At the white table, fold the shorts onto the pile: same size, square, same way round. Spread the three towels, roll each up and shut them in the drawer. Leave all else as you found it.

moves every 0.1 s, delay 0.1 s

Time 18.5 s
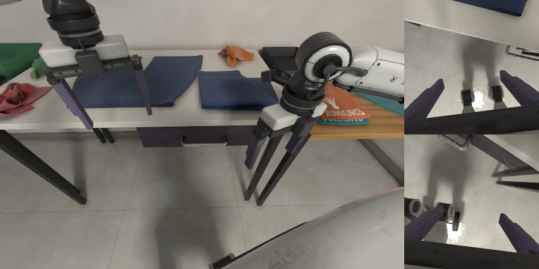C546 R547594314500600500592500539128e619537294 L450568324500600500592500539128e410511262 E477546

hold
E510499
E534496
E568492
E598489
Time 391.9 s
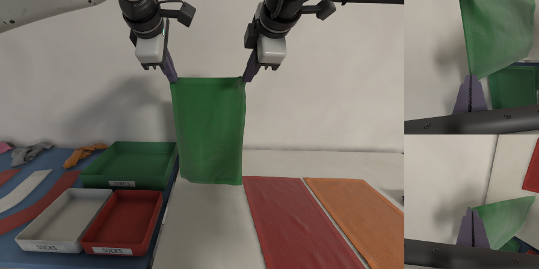C526 R533517376497564577498576436001e585493271 L478517377509564576498577436003e419502280 E500526

hold
hold
hold
R498500505501500501500 L503500506502501500500
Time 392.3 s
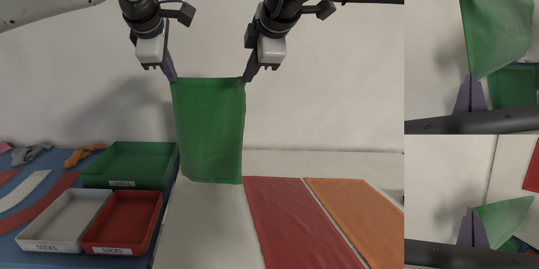C526 R533517376497564577498576436001e585493271 L478517377509564576498577436003e419502280 E500526

R496501511502499501500 L505501512503501500500
R496502517504499500500 L504502518504501500500
R498502520505500500500 L503501522505501500500e509503506
R499501521505500500500 L502501524505500500500e511503505
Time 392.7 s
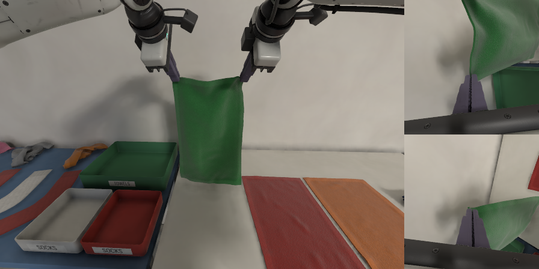C526 R531518381496561579498579439001e584494273 L479518383510561579497579439003e421504281 E500526

R500501523505500500500e491504507 L502501524505500500500
R501502524505500500500 L502502524505500500500
R501501524505500500500 L501501524505500500500
R501502524505500500500 L501501524505500500500
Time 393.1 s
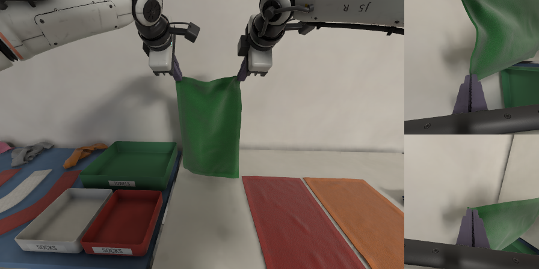C526 R531518391496556583498583444001e580496277 L480519394510556582497583444003e426506284 E500526

R501502524505500500500 L501501524505500500500
R501502520504500500500 L501501519505500500500
R501500515503500500500 L500500514
R500499508 L499500507502500500500
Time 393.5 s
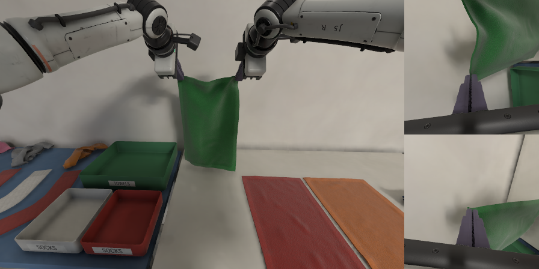C526 R532520400496551586498586449001e576500281 L480519403510551586497586449003e431509287 E500526

L500499502
hold
R500500499 L500500499
R501505495 L500505494
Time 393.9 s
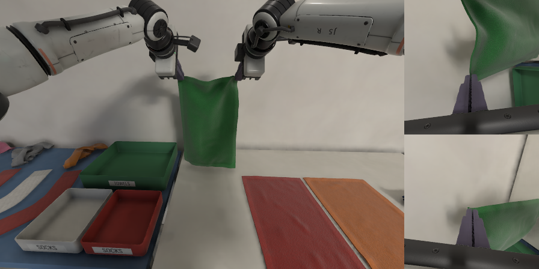C526 R532519402496550586498586450001e575501282 L480519404510550586497587450003e432510288 E500526

R500510489 L499510489
R499515483499500500500 L499515484499500499500
R499518480 L499518480498500500500
R499519478498500500500 L499520478498500500500e479497493
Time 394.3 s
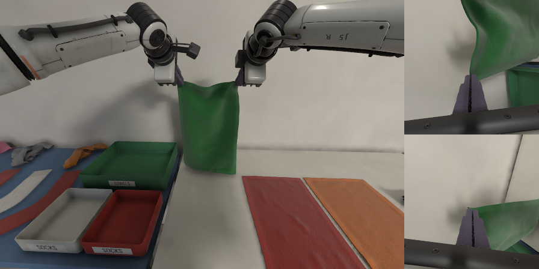C526 R532524396496551586498586449001e579500280 L480524399511550586498586450003e426510287 E500526

R499519477497500500500 L499519477497500500500
R499518476497500500500 L498518476496500500500
R499518476497500500500 L498517476
R499517476497500501500e509494491 L499518477497501500500
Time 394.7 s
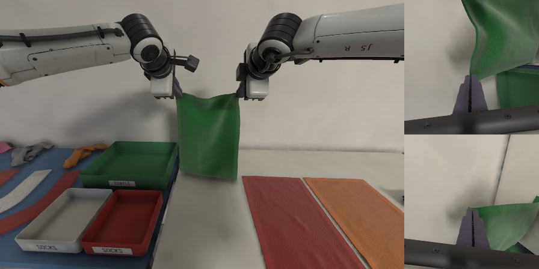C526 R531533385496554584498584446001e587498275 L479533387510554584498584446003e415510283 E500526

R499517477496500501500 L499518477496501500500
R499518477496500500500 L499518477496500501500
R499519477496501500500 L499519477497500501500
R498519478497500500500 L499520478497500500500
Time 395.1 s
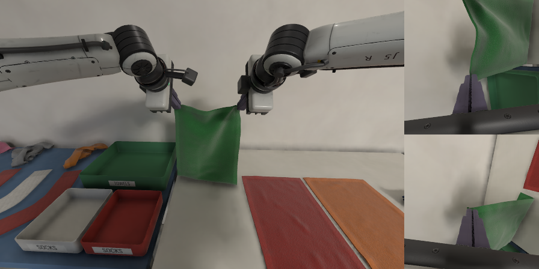C526 R531541375496558581497581442001e591496272 L479541377510558581497582442003e409510281 E500526

R498519478497500500500 L498520478496500500500e491499495
R499520478496500500500 L498520478496500500500
R500520478496500500500 L499519478496500500500
R499520478497500500500 L499520479496500501500
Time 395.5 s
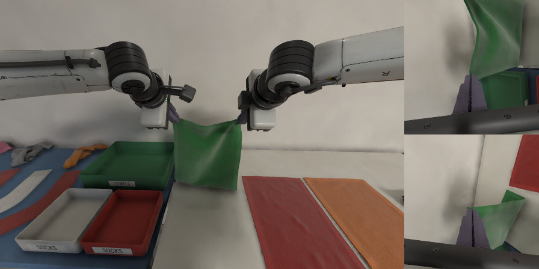C526 R530549366496562579498579438001e593496270 L478549369511561579497579439003e406511279 E500526

R499520479497500500500 L499521479496500501500
R499520479496500500500e503499496 L499521478496500500500
R499520479496500501500e503499497 L499521479496500500500
R498520478497500501500e503500498 L499521479496500500500
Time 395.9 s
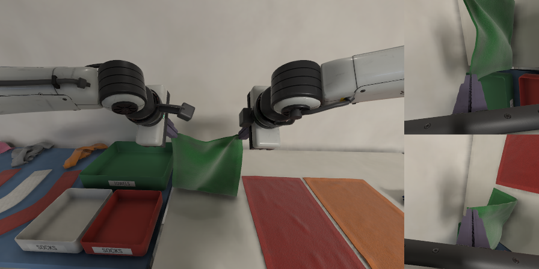C526 R530559356495566575497575434001e596496268 L478559358510565575497576435003e402513278 E500526

R499522479497500500500 L499521479496500500500
R499522480496500500500 L498521479496500501500
R499521480496500500500 L499521481497500501500
R500517484497500500500 L500517484497500500500
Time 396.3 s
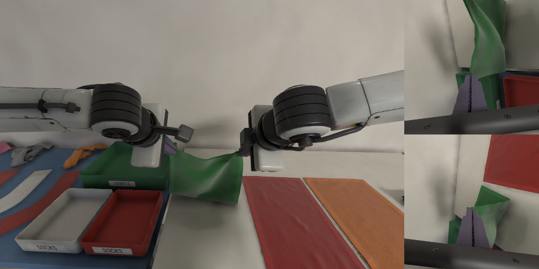C526 R530567348495569572497572431001e597497268 L478567350510568572497573431002e400514277 E500526

R500512489498500500500 L499512489
R500506494498500500500 L499507494498500500500
R500502498
hold
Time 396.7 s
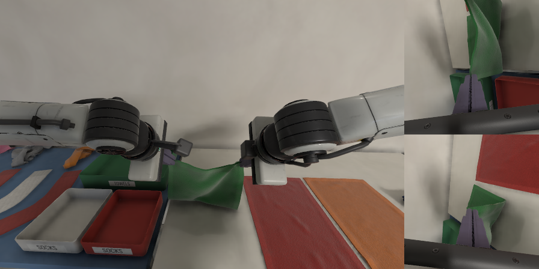C526 R530571344495571570498570429001e598498269 L477571346510570570497571430002e399516277 E500526

hold
hold
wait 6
R500505495499501500500 L501505495498500500500e501497499
R500512489497501500500 L501511489497500500500
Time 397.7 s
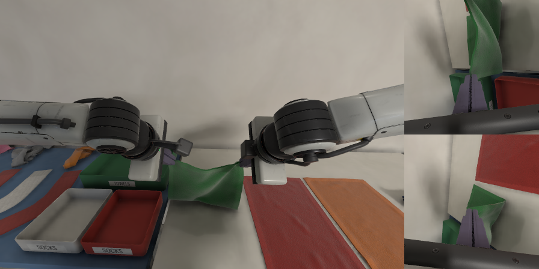C526 R530571344495571570497570429001e598498269 L477571346510571570497571429002e399516277 E500526

R501517483496500501500 L501517484496500501500
R501520481495500501500e502501500 L501520481494499501500
R501522480495500500500 L502522479494499500500
R500521479494500500500 L501522479494500500500
